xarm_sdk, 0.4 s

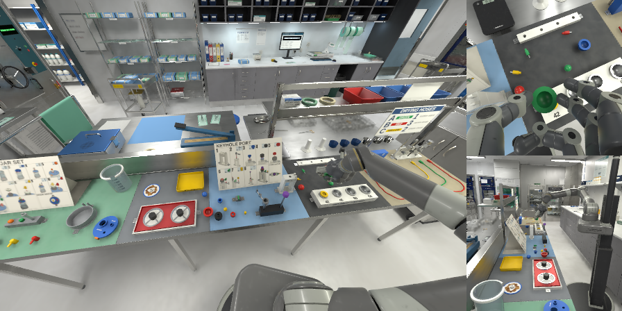R 649 -210 196, 47 -5 -88, -12 -99 0, 39, tips 0 -32 177, 30 41 178, 0 31 179, -30 -25 119. Base. Camera 21 174 838, 71 15 -68, 21 -98 0
arm.set_servo_cartesian([649.4, -210.2, 195.5, -179.7, -28.2, -7.3])
arm.set_gripper_position(220)
arm.move_thumb(0.0, -31.6, 176.6)
arm.move_index(30.3, 41.3, 177.5)
arm.move_middle(0.0, 31.1, 178.7)
arm.move_ring(-30.3, -25.1, 118.7)
base.move(0.0, 0.0, 0.0)

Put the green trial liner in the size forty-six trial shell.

arm.set_servo_cartesian([656.4, -285.4, 133.7, -180.0, -28.2, -11.5])
arm.set_gripper_position(137)
arm.move_thumb(0.0, -22.0, 174.3)
arm.move_index(30.3, 41.0, 177.5)
arm.move_middle(0.0, 15.0, 174.4)
arm.move_ring(-30.3, -25.0, 118.6)
